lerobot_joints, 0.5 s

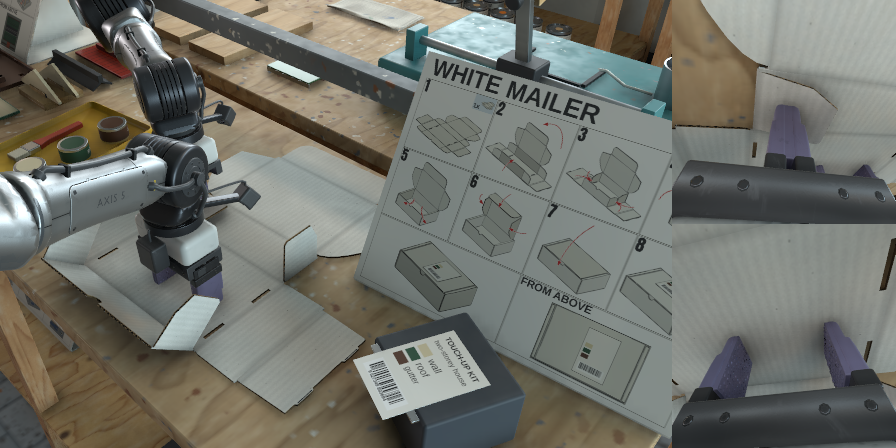R joints 48 35 -95 99 49 -69 17, 387 -143 15, 0 0 -100, 83 -55 0, 72. L joints 15 14 -57 101 17 -90 115, 351 16 25, 11 -7 -99, 83 -54 13, 0. Torso joints 543. Base. Camera 660 -738 604, -11 78 -62, 99 13 0
{"right_j1.pos": 48.3, "right_j2.pos": 34.6, "right_j3.pos": -95.3, "right_j4.pos": 99.0, "right_j5.pos": 49.3, "right_j6.pos": -69.2, "right_j7.pos": 17.3, "right_grip.pos": 77, "left_j1.pos": 14.7, "left_j2.pos": 14.2, "left_j3.pos": -56.9, "left_j4.pos": 100.8, "left_j5.pos": 17.1, "left_j6.pos": -90.0, "left_j7.pos": 114.9, "left_grip.pos": 0, "t1.pos": 542.7, "forward.pos": 0.0, "left.pos": 0.0, "turn_left.pos": 0.0}

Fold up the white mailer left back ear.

{"right_j1.pos": 47.7, "right_j2.pos": 34.2, "right_j3.pos": -95.7, "right_j4.pos": 98.0, "right_j5.pos": 48.8, "right_j6.pos": -68.4, "right_j7.pos": 16.7, "right_grip.pos": 77, "left_j1.pos": 12.3, "left_j2.pos": 17.8, "left_j3.pos": -57.0, "left_j4.pos": 108.9, "left_j5.pos": 15.2, "left_j6.pos": -90.3, "left_j7.pos": 116.7, "left_grip.pos": 0, "t1.pos": 541.9, "forward.pos": -0.1, "left.pos": 0.1, "turn_left.pos": 0.0}
